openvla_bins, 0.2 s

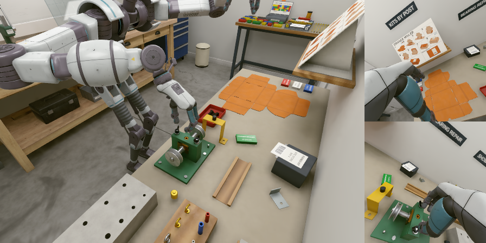R 2 5 763, 0 79 62, 75 41 -52, 40, tips 21 28 153, 34 88 154, 9 88 154. L 292 -571 1022, 0 78 62, -91 -26 33, 119, tips 22 14 152, 30 -130 154, 6 -130 154. Base. Camera 656, 0 -78 -63

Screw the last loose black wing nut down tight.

119 125 132 128 100 107 86 128 128 128 128 128 128 128 128 128 128 128 128 128 128 128 255 128 128 128 128 128 128 128 128 128 128 128 128
